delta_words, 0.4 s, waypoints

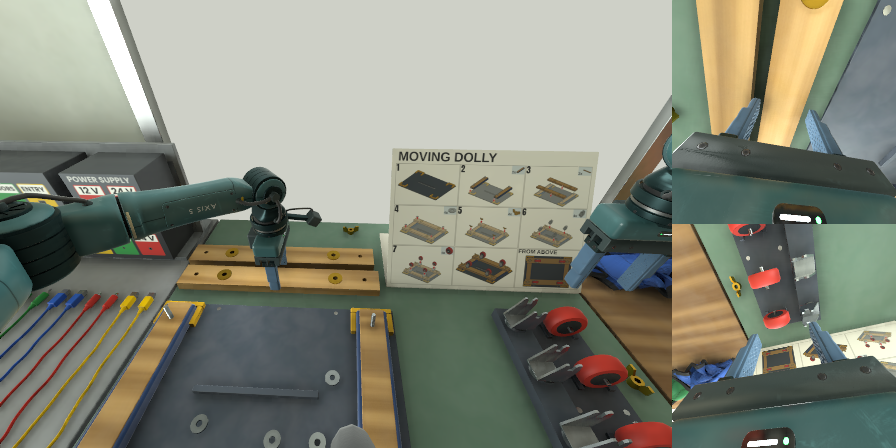R 398 316 285, 0 100 0, -100 0 6, 67. L -126 450 429, 0 100 -1, -4 -1 -100, 64. Base. Camera 482, 0 60 80, 100 0 0

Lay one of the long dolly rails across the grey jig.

R left 1 away 1 tipaway 0 L left 1 down 20 away 1 tipaway 0 B500500500
